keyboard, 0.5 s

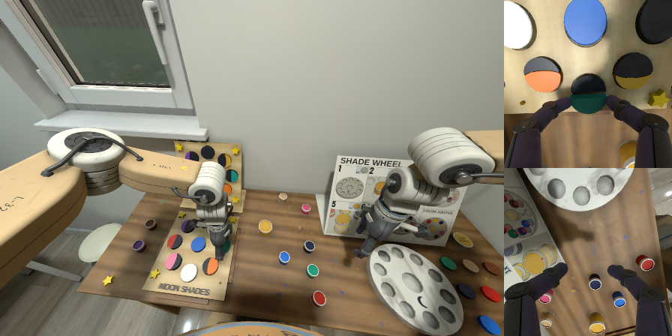R 302 476 203, 0 100 0, -50 0 -87, 52, tips 0 -35 146, 0 34 147. L -94 580 233, 0 100 0, 11 0 99, 44, tips 0 31 146, 0 -29 146. Base. Camera 622, 0 69 72, 100 0 0

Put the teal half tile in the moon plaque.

L> a2 f7 x15
